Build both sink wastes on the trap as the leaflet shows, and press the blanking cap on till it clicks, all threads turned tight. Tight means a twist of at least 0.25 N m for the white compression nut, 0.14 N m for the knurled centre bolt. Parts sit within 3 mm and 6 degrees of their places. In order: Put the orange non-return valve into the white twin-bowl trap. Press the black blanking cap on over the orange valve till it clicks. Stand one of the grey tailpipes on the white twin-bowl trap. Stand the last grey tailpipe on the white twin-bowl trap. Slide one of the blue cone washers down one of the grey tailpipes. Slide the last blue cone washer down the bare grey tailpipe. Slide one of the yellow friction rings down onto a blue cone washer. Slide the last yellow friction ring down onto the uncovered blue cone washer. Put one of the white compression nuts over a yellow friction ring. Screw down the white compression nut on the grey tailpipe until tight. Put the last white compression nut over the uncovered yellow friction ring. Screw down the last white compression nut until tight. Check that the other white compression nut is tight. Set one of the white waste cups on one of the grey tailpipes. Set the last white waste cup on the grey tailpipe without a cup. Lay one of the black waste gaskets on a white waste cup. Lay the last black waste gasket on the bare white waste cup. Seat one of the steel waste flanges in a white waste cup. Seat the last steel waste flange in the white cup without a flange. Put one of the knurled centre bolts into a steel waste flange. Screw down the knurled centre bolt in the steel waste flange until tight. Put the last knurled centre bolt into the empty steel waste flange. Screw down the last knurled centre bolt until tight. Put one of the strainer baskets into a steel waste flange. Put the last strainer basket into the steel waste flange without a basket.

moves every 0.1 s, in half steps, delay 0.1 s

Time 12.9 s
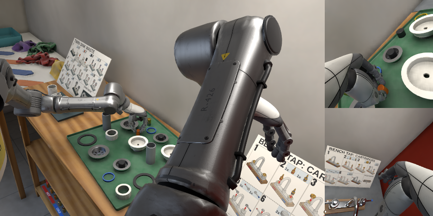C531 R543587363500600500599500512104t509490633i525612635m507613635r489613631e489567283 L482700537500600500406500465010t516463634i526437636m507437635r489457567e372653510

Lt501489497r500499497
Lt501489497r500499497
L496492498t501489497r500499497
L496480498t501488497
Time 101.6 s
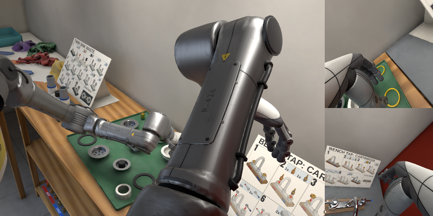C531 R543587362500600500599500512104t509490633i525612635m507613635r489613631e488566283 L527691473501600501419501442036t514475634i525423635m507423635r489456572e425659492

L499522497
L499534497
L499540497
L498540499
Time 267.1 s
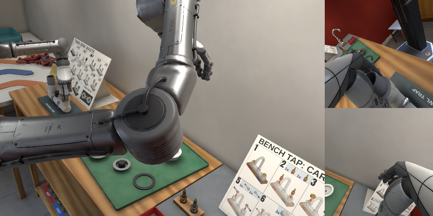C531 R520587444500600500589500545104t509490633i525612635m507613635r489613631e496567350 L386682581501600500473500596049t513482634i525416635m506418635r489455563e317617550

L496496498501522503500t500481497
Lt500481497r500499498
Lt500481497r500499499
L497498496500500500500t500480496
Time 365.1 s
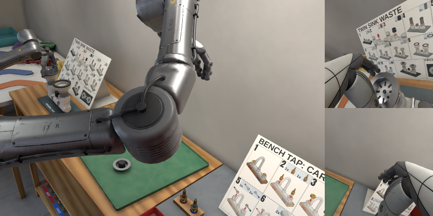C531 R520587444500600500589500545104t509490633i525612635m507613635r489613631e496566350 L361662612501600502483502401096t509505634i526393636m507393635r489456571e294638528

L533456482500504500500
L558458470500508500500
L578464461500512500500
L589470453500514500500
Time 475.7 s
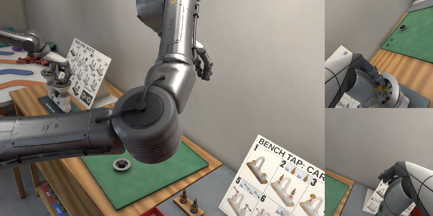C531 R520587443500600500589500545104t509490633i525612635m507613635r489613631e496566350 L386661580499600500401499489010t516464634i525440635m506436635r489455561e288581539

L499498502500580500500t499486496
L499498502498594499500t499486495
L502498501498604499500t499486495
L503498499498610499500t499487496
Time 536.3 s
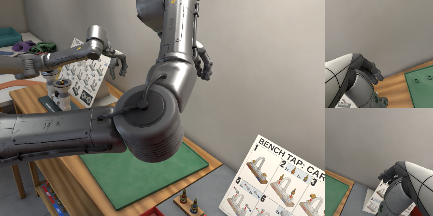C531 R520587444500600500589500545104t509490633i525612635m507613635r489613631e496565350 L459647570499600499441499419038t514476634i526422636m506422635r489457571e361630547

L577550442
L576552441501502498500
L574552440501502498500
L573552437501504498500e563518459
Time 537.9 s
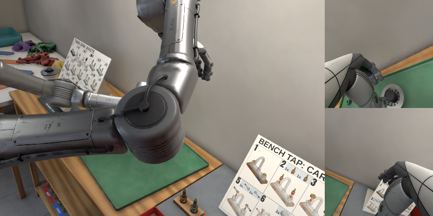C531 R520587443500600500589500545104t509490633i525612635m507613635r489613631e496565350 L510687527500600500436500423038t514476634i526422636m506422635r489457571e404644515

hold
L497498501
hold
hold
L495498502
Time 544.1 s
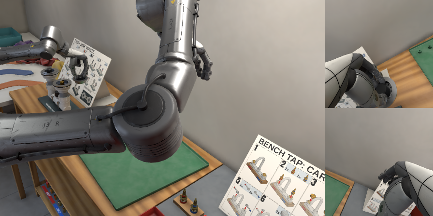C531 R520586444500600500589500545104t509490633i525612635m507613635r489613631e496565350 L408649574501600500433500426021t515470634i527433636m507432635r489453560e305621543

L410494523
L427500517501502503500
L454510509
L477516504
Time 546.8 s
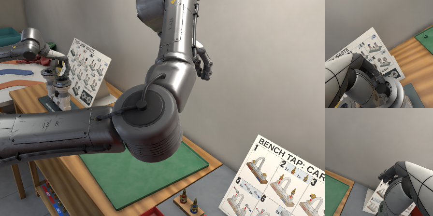C531 R520587444500600500589500545104t509490633i525612635m507613635r489613631e496565350 L386655581500600500432500427021t515470634i527433636m507432635r489453560e288624531

L499508497
L500508496
L500508496
L499510497
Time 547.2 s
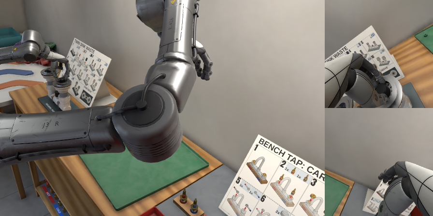C531 R520587444500600500589500545104t509490633i525612635m507613635r489613631e496565350 L386658581500600500432500427021t515470634i527433636m507432635r489453560e288625530

L499506497
hold
L497500496
hold
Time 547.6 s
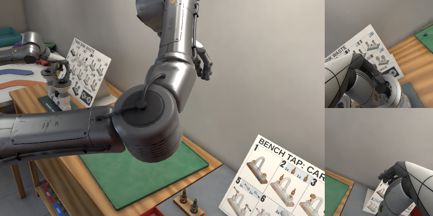C531 R520587444500600500589500545104t509490633i525612635m507613635r489613631e496565350 L386659581500600500432500427021t515470634i527433636m507432635r489453560e288626530

hold
L499498497t501492498i499505499m500503499
L499496497t500499500i500501500m500501500
Lt500501500i500499500m500499500
hold
L497496496t500501500i500499500m500499500
Lt500501500i500499500m500498500
Lt499505500i500495500m500495500
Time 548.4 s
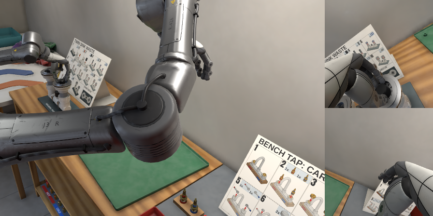C531 R520587444500600500589500545104t509490633i525612635m507613635r489613631e496565350 L386659581500600500432500427025t515472634i527431636m507430635r489453560e288626530

Lt499507500i499490500m500493500r500502505
Lt499505500i499492500m500494500
Lt500501500r500501506
L499496497r500501506
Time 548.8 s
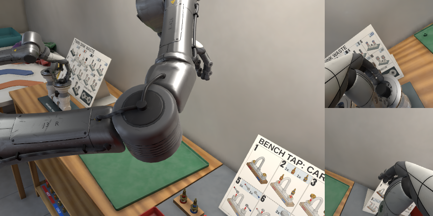C531 R520587444500600500589500545104t509490633i525612635m507613635r489613631e496565350 L386659581500600500432500427039t514478634i526423636m507423635r489455565e288626530

L499486497r500501505
L499472497m500499500r500501504
L498454504t499503500i500496500m500495500
L495440509t499507500i500493500m500492500
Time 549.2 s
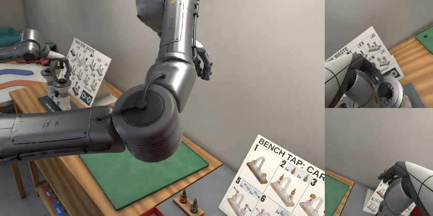C531 R520587444500600500589500545104t509490633i525612635m507613635r489613631e496565350 L386655581500600500432500427039t514477634i526422636m507422635r489456571e288624531

L491426520t498510500i500490500m500490500
L490422531t498511499i500489499m500489500
L489426537t498511499i500489499m500489500
L488440534t499508500i500492500m500492500
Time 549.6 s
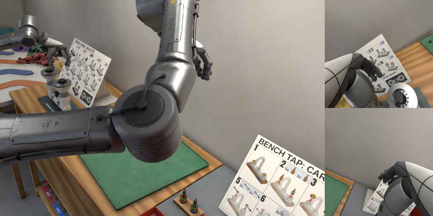C531 R520587444500600500589500545104t509490633i525612635m507613635r489613631e496565350 L385641587500600500432500427062t512488634i526410636m507410635r489456571e288617535

L490456526t499505500
L493470517
L496482507
hold
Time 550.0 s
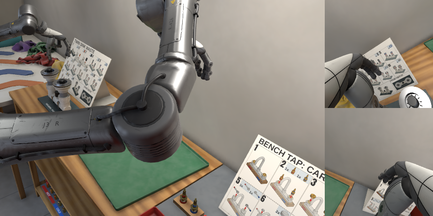C531 R520587444500600500589500545104t509490633i525612635m507613635r489613631e496565350 L383633592500600500432500427074t511494634i526404636m507404635r489456571e290611537

hold
hold
hold
hold
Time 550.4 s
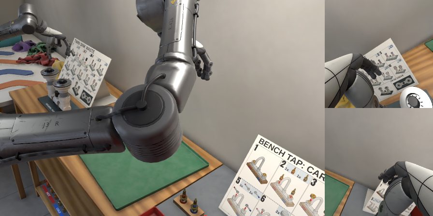C531 R520587444500600500589500545104t509490633i525612635m507613635r489613631e496565350 L383632592500600500432500427074t511494634i526404636m507404635r489456571e290611538

hold
hold
hold
hold
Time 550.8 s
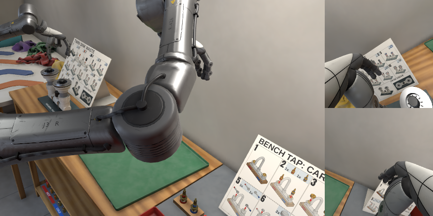C531 R520587444500600500589500545104t509490633i525612635m507613635r489613631e496565350 L383632592500600500432500427074t511494634i526404636m507404635r489456571e290611538

done
